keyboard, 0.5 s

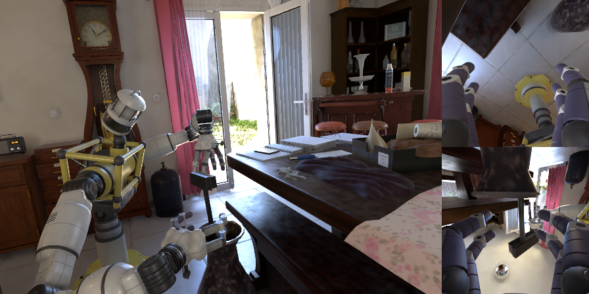R -105 491 982, 34 5 94, -94 3 34, 116, tips 29 -71 235, 29 70 235, -29 71 235, -29 -70 235. L -107 453 1554, 0 100 0, -46 0 -89, 202, tips 29 117 235, 29 -117 235, -29 -117 235, -29 117 235. Camera 706, -2 19 98, 100 9 0

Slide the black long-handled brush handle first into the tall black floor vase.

R> a16 r7 s45 z14
